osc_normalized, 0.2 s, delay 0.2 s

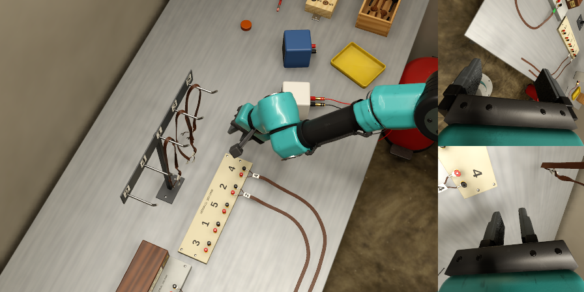R 581 -670 118, 44 -27 -86, 74 -44 51, 28. L 553 -5 188, 42 -42 -81, -10 -90 41, 94. Camera 681 45 1439, -3 -46 -89, -99 12 -3

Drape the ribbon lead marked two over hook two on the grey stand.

[-0.007, 0.141, -0.051, -0.192, 0.104, 0.334, 0.40, 0.000, 0.000, 0.000, 0.000, 0.000, 0.000, -1.00]
